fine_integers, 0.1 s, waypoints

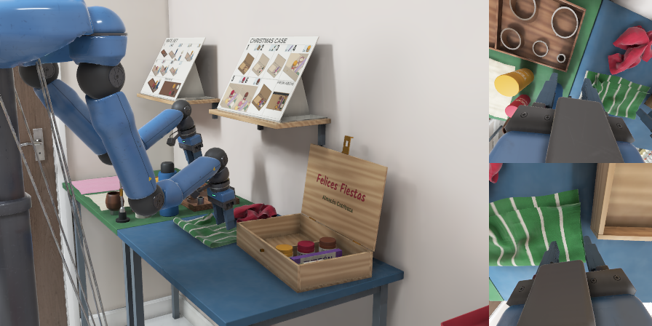R 548 -74 67, 17 4 -98, -5 -100 -5, 50. L 666 267 186, 26 -1 -97, -1 -100 1, 50. Base. Camera -522 -1534 662, 61 77 -21, 78 -62 -1
54760,-7425,6663,-30853,864,-2673,4954,66595,26693,18610,31097,-69,4048,4953,0,0,0

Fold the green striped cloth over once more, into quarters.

54919,-8051,6725,-30663,2225,-2739,4954,66568,26700,18541,31112,130,4034,4953,-26,14,7
